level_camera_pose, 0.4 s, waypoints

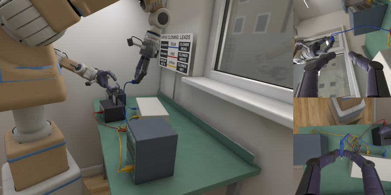R -30 148 639, -31 95 -7, -27 -2 96, 2, tips 0 -11 144, 0 8 144. L -139 197 753, 70 1 -71, 12 98 14, 27, tips 0 22 146, 0 -22 146. Base. Camera 446, 1 33 95, 100 -4 0
R492537410469595493473498596002t500500500i500500500 L465549438570501429512598514027t500500500i500500500 B500500500

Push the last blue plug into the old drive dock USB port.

R481540421480598492460499592000t500520489i500472484 L463545436572494430515599507027
